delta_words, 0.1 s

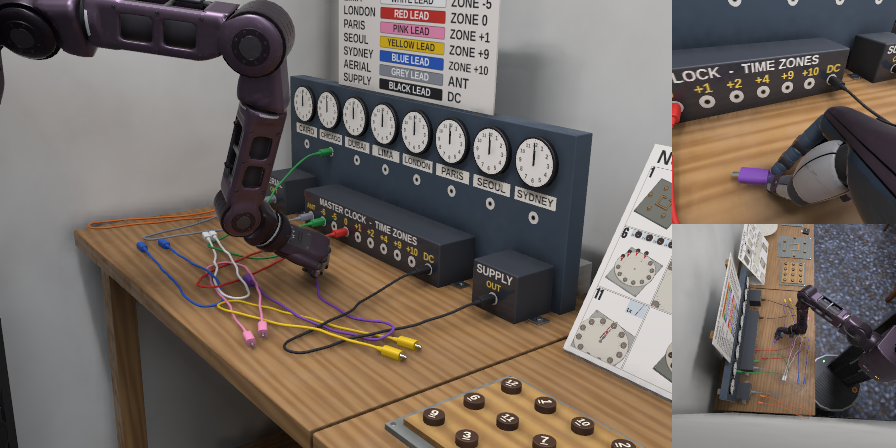R -37 476 1253, 7 78 63, 99 0 -11, 0, tips 12 33 105, 14 46 106, 6 38 53, -9 36 48, -18 35 43. Base. Camera 492, 0 31 95, 100 0 0

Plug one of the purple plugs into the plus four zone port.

R down 4 near 1 tipaway 0t502510497i502490497m500500500r500500500l500500500 B500500500
